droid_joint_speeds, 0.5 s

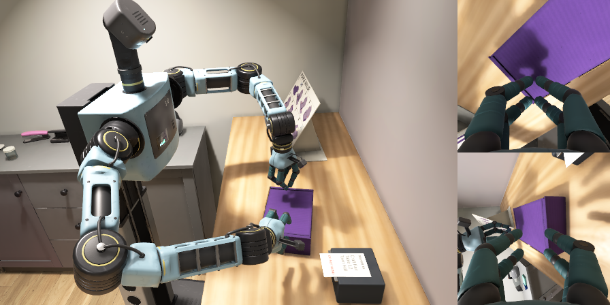R joints 46 68 -68 105 -53 40 -74, 472 -153 981, 22 82 -53, -13 -52 -85, 33, tips 18 -25 131, 19 24 131, -19 24 131, -19 -25 131. L joints 88 27 -99 95 -95 82 -61, 469 70 976, 3 4 -100, -65 -76 -4, 2, tips 19 10 130, 19 -9 130, -19 -10 130, -19 9 130. Torso joints 774. Base. Camera 526 -849 1643, -21 84 -51, 98 19 -9

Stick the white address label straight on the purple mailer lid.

[-0.80, 0.11, 0.52, 0.31, 0.84, -0.99, -0.67, 0.70, 0.000, 0.000, 0.000, 0.000, 0.000, 0.000, 0.000, 0.000, 0.000, 0.000, 0.000, 0.000, 0.02, -0.10, -0.01, -0.16, -0.04, -0.04, -0.76, 0.98, 0.000, 0.000, 0.001, 0.000, -0.003, 0.000, 0.000, 0.001, 0.000, 0.000, -0.001, 0.000, 0.000, 0.000, 0.000, 0.000]
